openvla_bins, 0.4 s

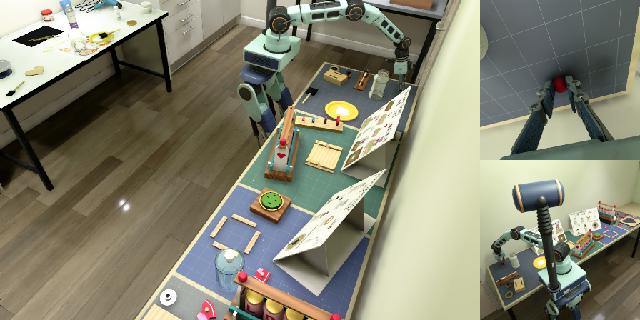R 923 -399 2013, 25 78 57, 49 -61 62, 23. Base. Camera 1141, 1 -72 -70

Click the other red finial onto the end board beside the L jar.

125 121 113 128 128 128 0 128 128 128
